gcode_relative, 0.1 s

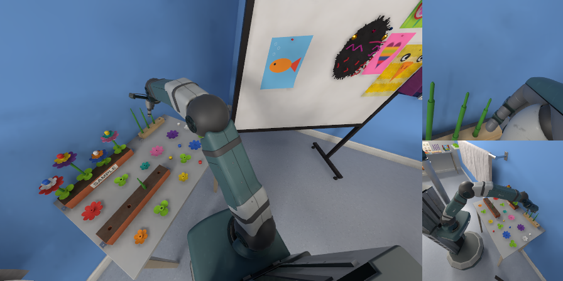R 716 264 172, 4 37 -93, 99 -12 0, 12, tips 15 28 125, 15 66 125, 6 44 74. Base. Camera 15 148 637, 64 -21 -74, -32 -95 0

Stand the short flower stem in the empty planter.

G91 G1 X15.5 Y0.3 Z1.2 A0.4 B0.1 C-0.7 S11.3
